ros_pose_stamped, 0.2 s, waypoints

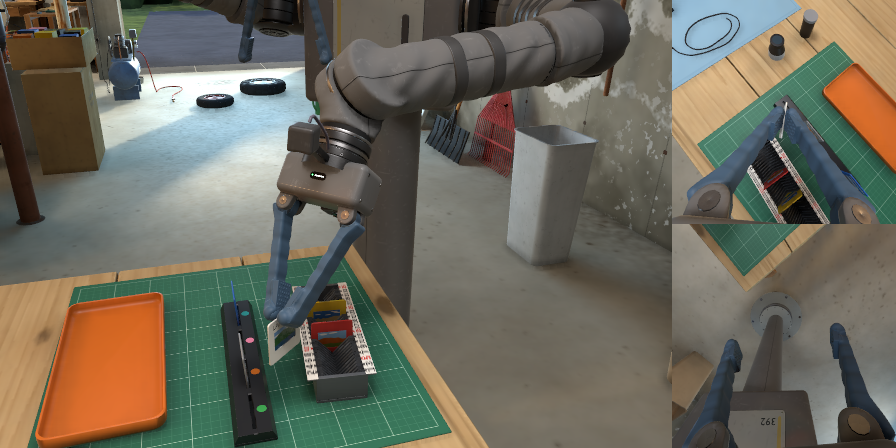R 327 -94 305, 0 0 -100, 14 -99 0, 124. L 775 102 120, 58 -13 -80, -22 -97 0, 0. Camera 1214 316 436, -86 -31 -41, -34 94 0
right_pose: {position: {x: 0.3268, y: -0.0940, z: 0.3046}, orientation: {x: -0.998, y: -0.069, z: 0.000, w: 0.002}}
right_gripper: {position: 0.1240}
left_pose: {position: {x: 0.7753, y: 0.1021, z: 0.1204}, orientation: {x: 0.943, y: -0.107, z: 0.312, w: 0.033}}
left_gripper: {position: 0.0004}

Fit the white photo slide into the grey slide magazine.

right_pose: {position: {x: 0.3269, y: -0.0941, z: 0.3046}, orientation: {x: -0.998, y: -0.069, z: 0.000, w: 0.001}}
left_pose: {position: {x: 0.7516, y: 0.1233, z: 0.1214}, orientation: {x: 0.906, y: -0.280, z: 0.303, w: 0.095}}
left_gripper: {position: 0.0003}
